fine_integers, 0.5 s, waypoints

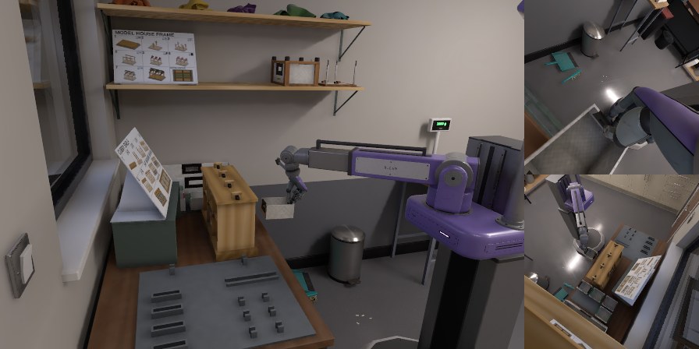R 465 -470 143, 37 7 -93, -91 -19 -37, 1, tips 15 42 122, 23 60 122, 5 55 123, -8 28 64, -17 31 57. Base. Camera 1018 924 757, -27 -91 -31, -96 27 3
46507,-46995,14268,-21958,17827,-3531,55,1463,4175,12170,2312,5985,12225,483,5477,12262,-768,2850,6429,-1699,3095,5657,0,0,0

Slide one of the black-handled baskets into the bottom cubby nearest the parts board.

52599,-37566,11050,-22558,17333,-3266,0,1163,5677,11469,2194,5416,12040,555,4421,11722,-787,2874,6322,-1635,3058,5779,-9,7,1
